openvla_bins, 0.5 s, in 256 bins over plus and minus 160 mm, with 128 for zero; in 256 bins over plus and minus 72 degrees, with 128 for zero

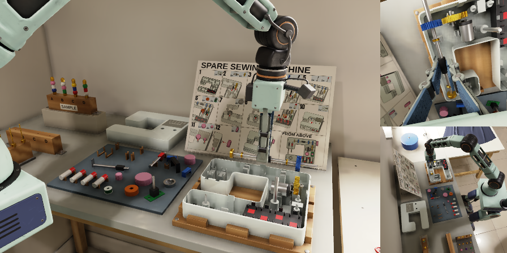R 178 62 761, 0 92 38, -37 36 -86, 15. Base. Camera 449, -2 -93 -37

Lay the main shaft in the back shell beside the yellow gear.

131 135 130 128 128 129 0 128 128 128
